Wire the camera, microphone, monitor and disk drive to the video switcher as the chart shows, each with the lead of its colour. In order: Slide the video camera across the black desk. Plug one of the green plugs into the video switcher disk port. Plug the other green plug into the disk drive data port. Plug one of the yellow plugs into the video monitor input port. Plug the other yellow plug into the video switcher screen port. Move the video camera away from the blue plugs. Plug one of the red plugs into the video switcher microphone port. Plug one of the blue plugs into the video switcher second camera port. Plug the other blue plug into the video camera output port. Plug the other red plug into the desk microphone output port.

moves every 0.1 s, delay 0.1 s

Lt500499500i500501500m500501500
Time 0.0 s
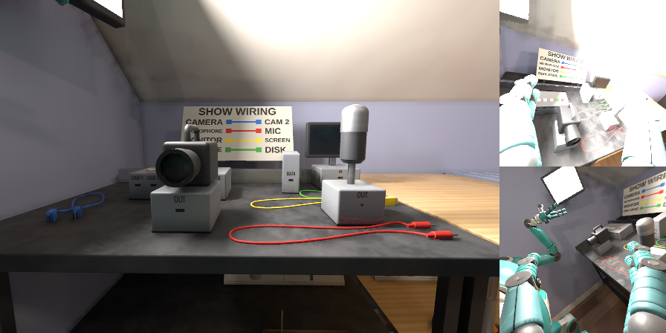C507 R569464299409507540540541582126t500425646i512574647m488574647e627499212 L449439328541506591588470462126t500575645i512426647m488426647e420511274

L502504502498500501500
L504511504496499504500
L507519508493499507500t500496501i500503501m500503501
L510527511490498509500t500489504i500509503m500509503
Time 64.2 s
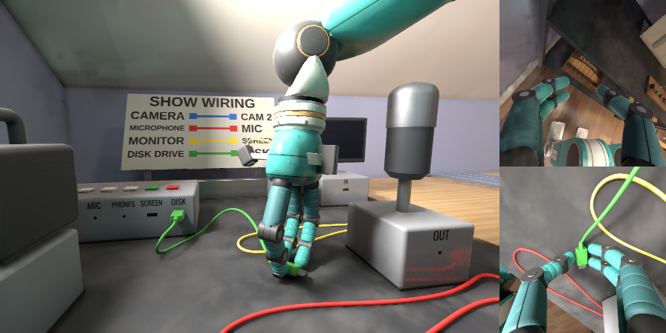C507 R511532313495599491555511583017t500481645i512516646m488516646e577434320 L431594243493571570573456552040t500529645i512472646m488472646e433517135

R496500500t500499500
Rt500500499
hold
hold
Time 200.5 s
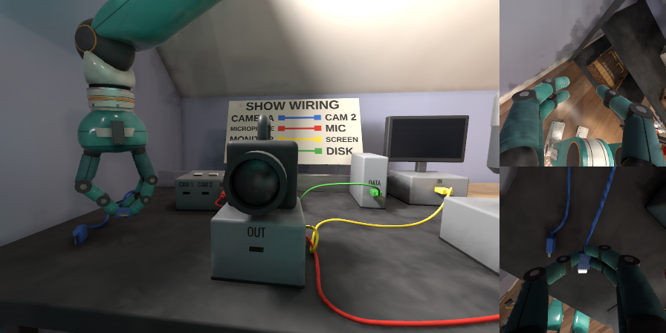C507 R449524339499600505577497564008t500488643i512510644m488517646e515436315 L431593243493571570573456552040t500529645i512472646m488472646e433517135

R512496503504468500500e519491505
R513497503504468500500e520495507
R513497504505467499500e522496507
R512498505505467499500e521498507
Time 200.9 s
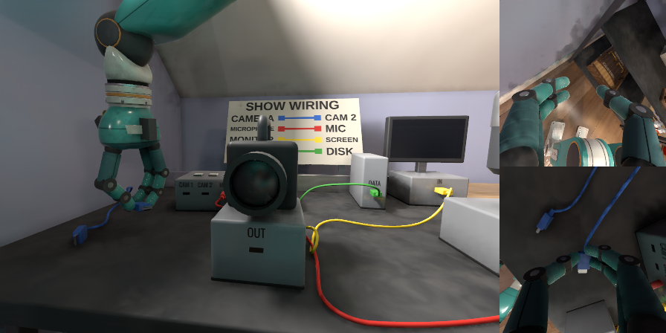C507 R454522340495599510538493592008t500488643i512510644m488517646e523432317 L431593243493571570573456552040t500529645i512472646m488472646e433517135

R512498505504468499500e519498506
R513499504504468498500
R513500505504468498500
R513500505503468497500
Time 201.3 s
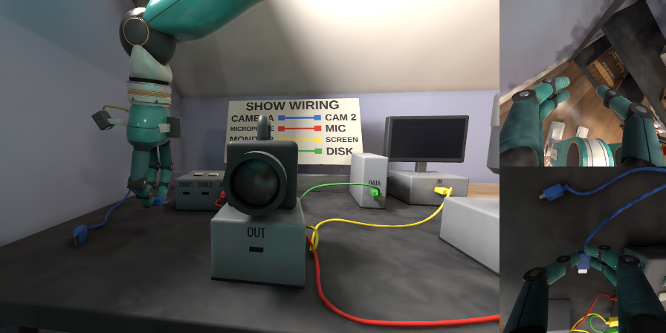C507 R459521342490599513491486599008t500488643i512510644m488517646e531432320 L431593243493571570573456552040t500529645i512472646m488472646e433517135

R512500506503467497500
R512500506503467497500e517506506
R513500506503468498500e517504505
R513500506502468498500e517505505
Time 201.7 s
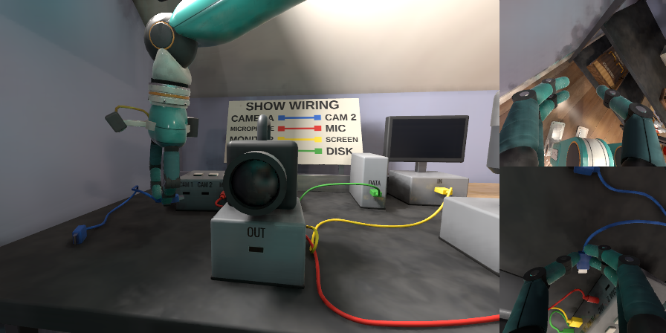C507 R465521345488599512445483582008t500488643i512510644m488517646e539434323 L431593243493571570573456552040t500529645i512472646m488472646e433517135

R512501506501467498500
R512502507500467497500
R512502507500467497500
R512502507500467498500e512510504
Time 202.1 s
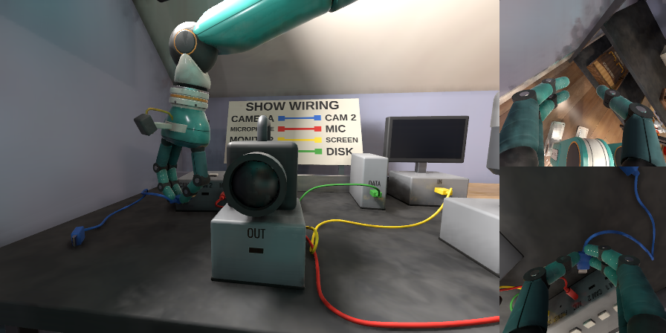C507 R470522347486599506413484547008t500488643i512510644m488517647e546438326 L431594243493571570573456552040t500529645i512472646m488472646e433517135

R512502507499467498500e508511504
R511503506499470498500e507512504
R509503506499474498500e504510503
R507502504499482499500e500505502
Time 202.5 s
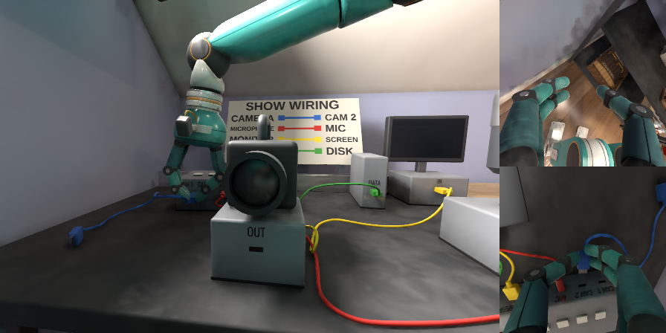C507 R475522350487599498401487502008t500488643i512510644m488517647e550443328 L431593243493571570573456552040t500529645i512472646m488472646e433517135

R504501502499489499500
R502501501500495499500
hold
hold
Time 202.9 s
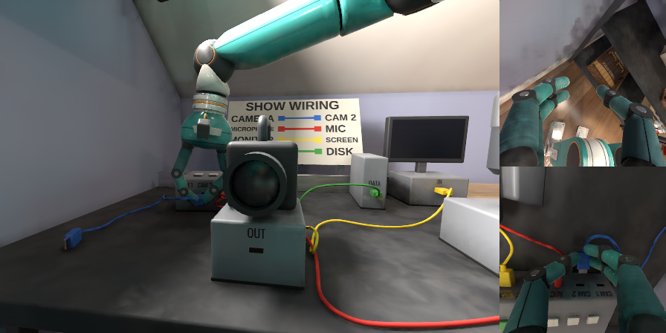C507 R477523351489599495402488484008t500488643i512510644m488517647e551445328 L431593243493571570573456552040t500529645i512472646m488472646e433517135

hold
hold
hold
R501501505498498503500
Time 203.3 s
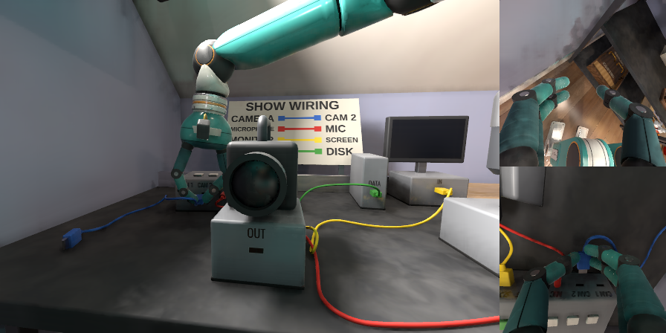C507 R477523351489599495402488484008t500488643i512510644m488517647e550445328 L431593243493571570573456552040t500529645i512472646m488472646e434517135

R501502510496498505500
R502502513494498506500
R502502514495498506500
R502502513497498504500
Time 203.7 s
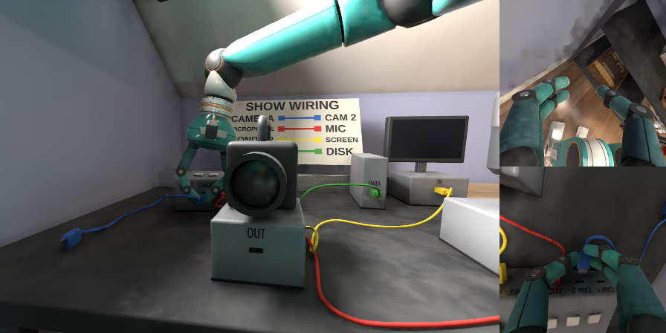C507 R477524355482598488404480482008t500488643i512510644m488517647e552448329 L431593243493571570573456552040t500529645i512472646m488472646e433517135

R501500511
R501500515500500501500
R500500519
R500500514
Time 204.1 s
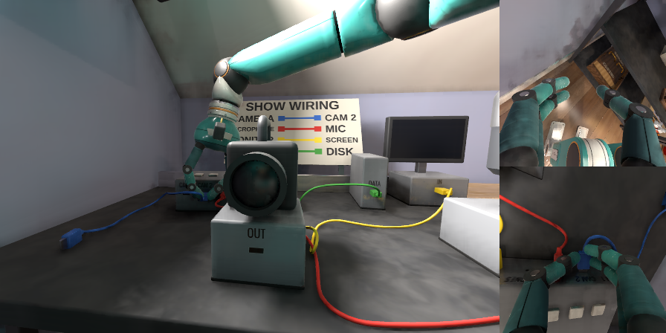C507 R478524361479597486405477481008t500488643i512510644m488517647e552452330 L431593243493571570573456552040t500529645i512472646m488472646e434517135

R501500510
hold
hold
hold
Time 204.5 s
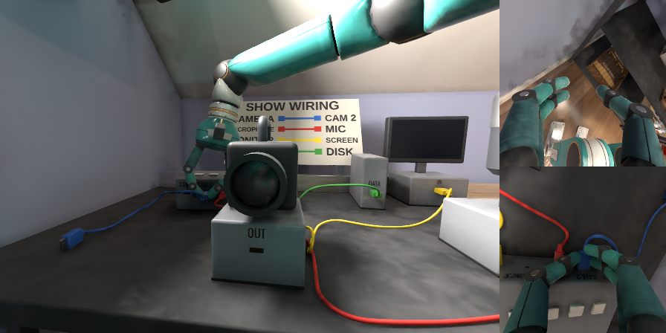C507 R477524363479597486404477482008t500488643i512510644m488517647e550453330 L431593243493571570573456552040t500529645i512472646m488472646e434517135

R498500501503507499500
R496501498506513499500e502487498
R497500497505510499500
hold
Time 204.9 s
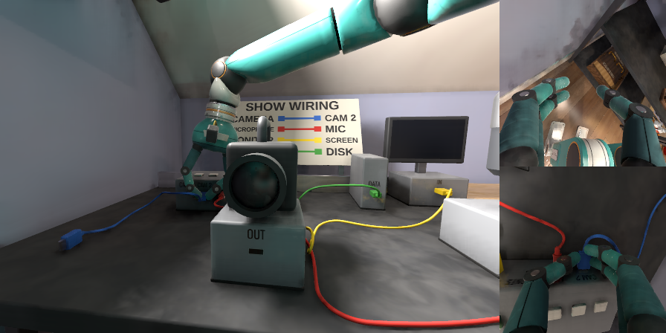C507 R476525362479598494403479492008t500488643i512510644m488517647e551451330 L431594243493571570573456552040t500529645i512472646m488472646e433518135

R499500499
hold
hold
R500500506
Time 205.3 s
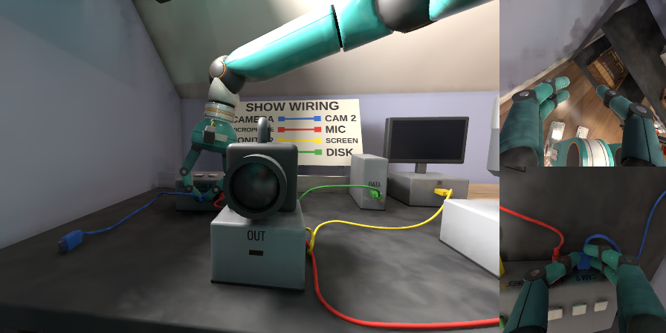C507 R476525362480598495402479493008t500488643i512510644m488517647e551450329 L431594243493571570573456552040t500529645i512472646m488472646e434518135

R500500512
R500499513
R501500510
hold
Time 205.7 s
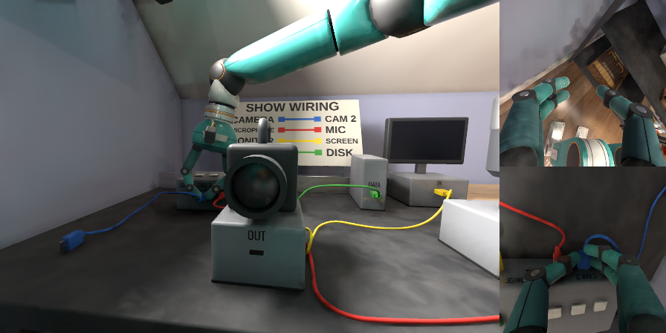C507 R476525364480598493402479493008t500488643i512510644m488517647e550452330 L431594243493571570573456552040t500529645i512472646m488472646e434518135

hold
R502500502
R501500500
R501500500t500518491i500488495m500479491
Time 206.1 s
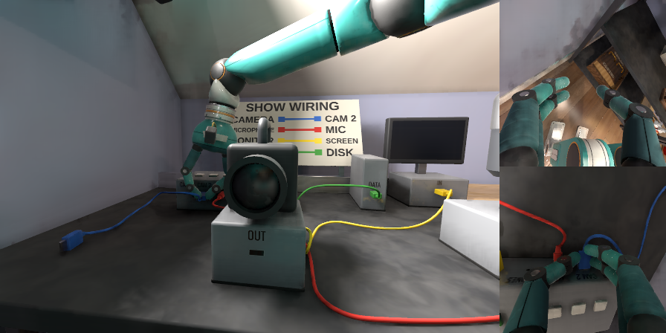C507 R476525364479598494403479493008t500488643i512510644m488517647e550452330 L431594243493571570573456552040t500529645i512472646m488472646e434518135

Rt500502499i500501500m500493497
Rt500491502i500510502m500502499
R501500500t500489503i500512503m500503500
Rt500489503i500513503m500503499
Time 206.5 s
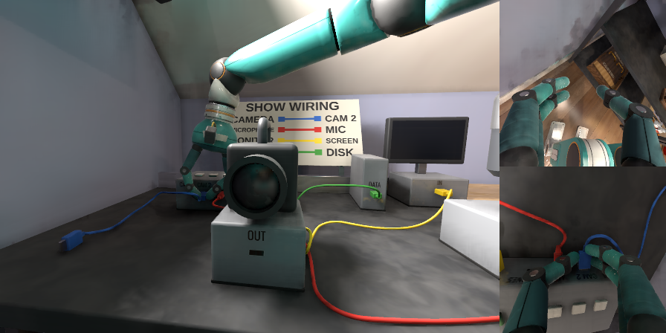C507 R476525364480598495402479493015t500485644i512514645m488520647e550451330 L431594243493571570573456552040t500529645i512472646m488472646e434518135

Ri500508502
Rt500492501i500502500m500501499
Rt500492501i500499500
Rt500492501m500499500
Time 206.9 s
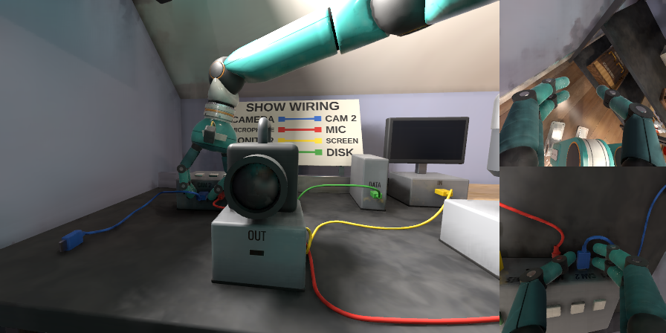C507 R476525364479598495402479493024t500481645i512523647m488522646e550451329 L431594243493571570573456552040t500529645i512472646m488472646e434518135

Rt500491502i500498500
hold
Rt500491502
R503502500500501499500
R502502500503503495500t500491502
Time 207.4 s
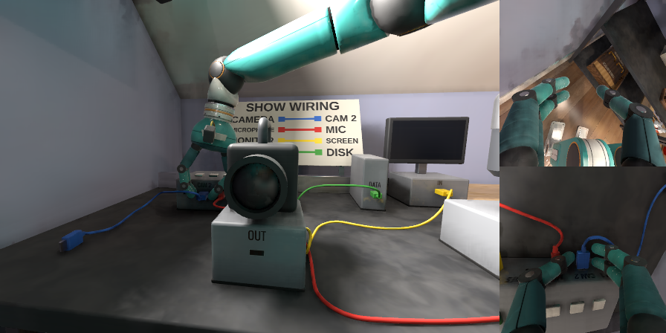C507 R475525364479598495403479493024t500479645i512521647m488521646e550451329 L431594243493571570573456552040t500529645i512472646m488472646e434518135

R501503500506506491500
R500504500507508488500t500491502
R499505500508509487500
R499504499507508488500e475491494
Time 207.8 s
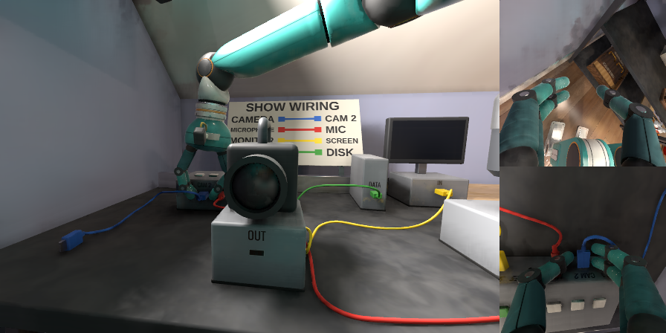C507 R475525365490599503401490499026t500478645i512521647m488521646e545448328 L431594243493571570573456552040t500529645i512472646m488472646e434518135

R500503499505506490500
R501502499503504494500
Rt500495501
Rt500496501
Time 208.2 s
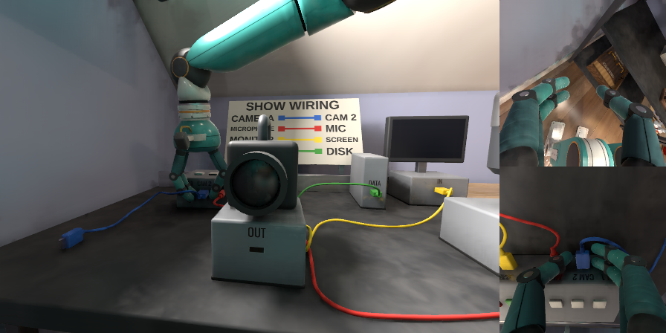C507 R475525365504599511400503507028t500475646i512521647m488521646e536445326 L431593243493571570573456552040t500529645i512472646m488472646e434517135

Rt500497501
Rt500502501i500498500m500498501
R502501500500500501500t500507498i500494498m500496499
R501501500500500503500t500516494i500488496m500489497
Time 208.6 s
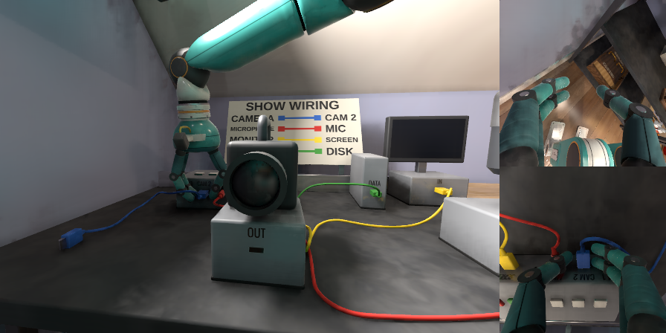C507 R475525365505599512400504508026t500477646i512520647m488520647e536445326 L431593243493571570573456552040t500529645i512472646m488472646e434517135

R500500500t500525489i500480493m500481493
Rt500529484i500477490m500476490
Rt500528485i500477490
Rm500476489
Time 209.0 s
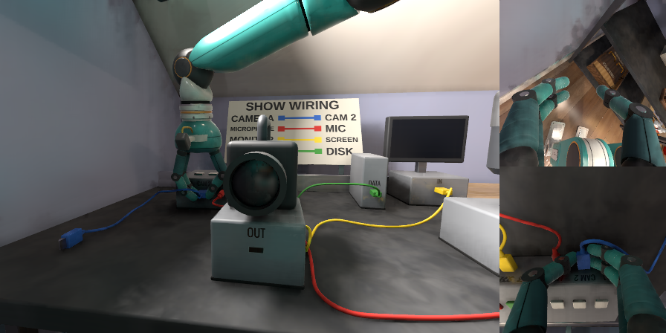C507 R475526365502599511400501508013t500485643i512514645m488516646e538445327 L431593243493571570573456552040t500529645i512472646m488472646e434517135

Rt500527485i500477490
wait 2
R500500499503500500500
R500501499505500500500
R500501503504500500500
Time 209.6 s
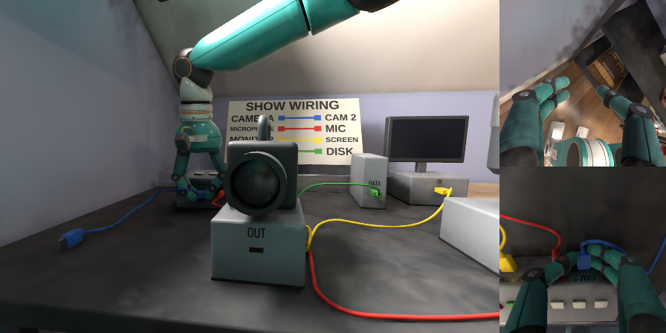C507 R475526364502599513400501507013t500485643i512514645m488516646e538444327 L431593243493571570573456552040t500529645i512472646m488472646e433517135

R501500508502500499500
R501500508
R502500507
hold
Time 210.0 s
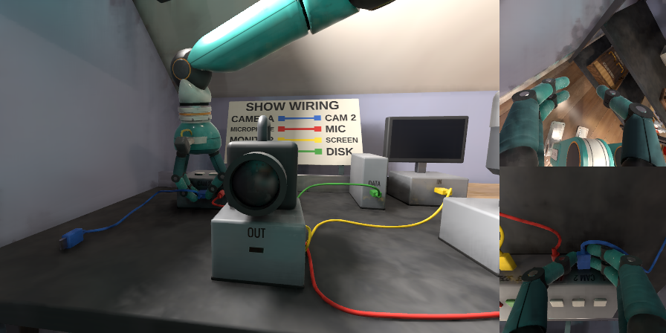C507 R475526366502599516400501507012t500485643i512514645m488516646e538444327 L431593243493571570573456552040t500529645i512472646m488472646e434517135

hold
R502501501
R503502498
hold
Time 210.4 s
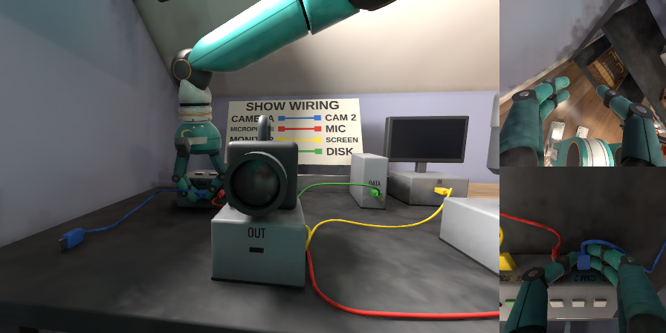C507 R475526366502599517400501507012t500486643i512514645m488516646e538444327 L431593243493571570573456552040t500529645i512472646m488472646e434517135

R502502498
hold
hold
R502502500t500521489i500483492m500479491
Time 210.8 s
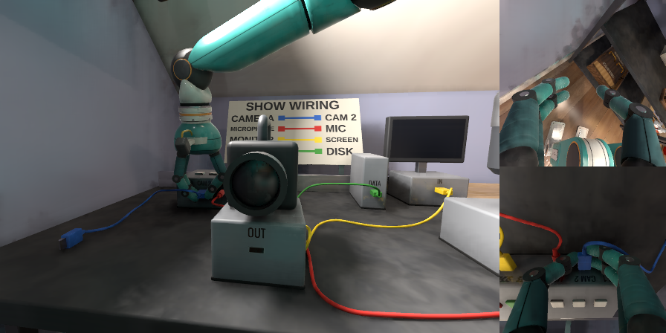C507 R475526366502598517400501507010t500487643i512512645m488517646e538444327 L431593243493571570573456552040t500529645i512472646m488472646e434517135

Rt500518491i500486494m500481493
Rt500513494i500491496m500486495
Rt500502500i500501500m500495499
Rt500493502i500507501m500502500
Rt500492502i500507501m500502500
Rt500492502i500508502
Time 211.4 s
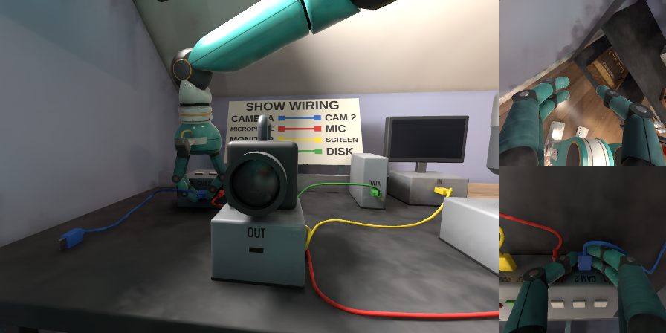C507 R475526366502599517400501507014t500485644i512514645m488519647e538444327 L431593243493571570573456552040t500529645i512472646m488472646e434517135

R501501501t500496501i500507502
R501498501t500496501i500505502
R501495500t500496501i500501500
R501491499t500496501i500499500
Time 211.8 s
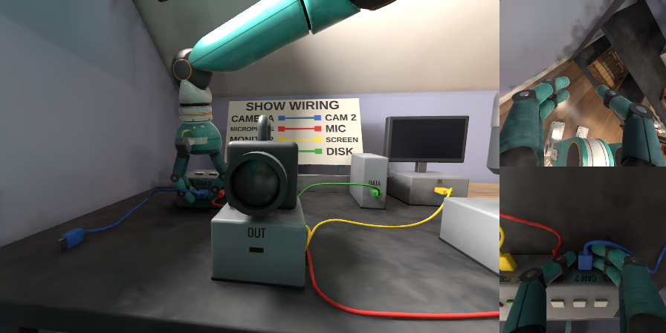C507 R475526366503599517400501507023t500481645i512522647m488521647e538444327 L431593243493571570573456552040t500529645i512472646m488472646e434517135

R500487499i500498499
R498482499t500498501e500489496
R497479498500501500500t500501500m500499500e500487495
R496477496500506500500e497486494
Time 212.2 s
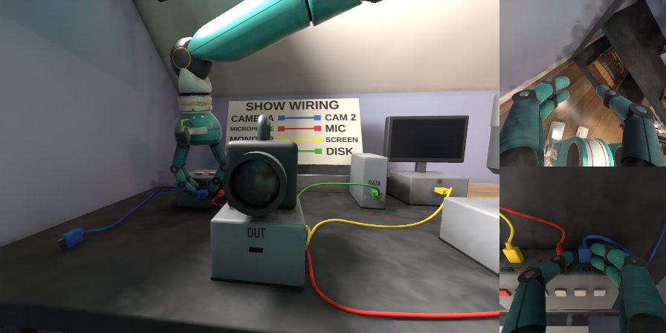C507 R475520366503599517400501507026t500477646i512521647m488520646e538441326 L431593243493571570573456552040t500529645i512472646m488472646e433517135

R495477494500512501500e495488495
R491484492499519504500e495492496
R487491490498526507500t500501500e495494496
R486495490499529509500
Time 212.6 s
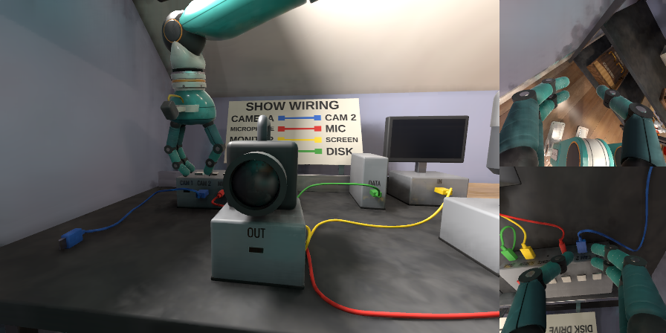C507 R473512363503599516403499524025t500478646i512520646m488520646e537436324 L431593243493571570573456552040t500529645i512472646m488472646e433517135

R486496490499529510500
R486498490499528510500
R486501490499527510500
R486502489499527510500e497494497
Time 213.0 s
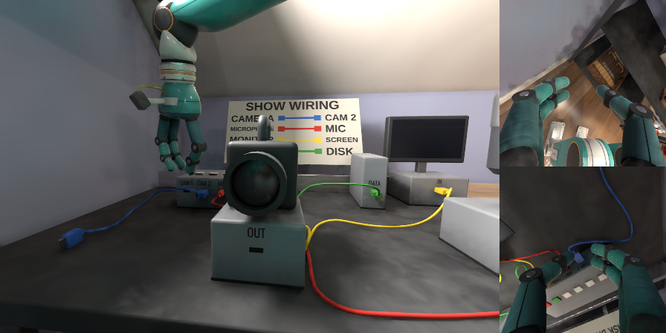C507 R466510359496599515422488562024t500479646i512520646m488520646e536435323 L431593243493571570573456552040t500529645i512472646m488472646e433517135

R486502489499527510500e496491495
R485501489498528510500
R486502490497527509500
R486502490496527508500
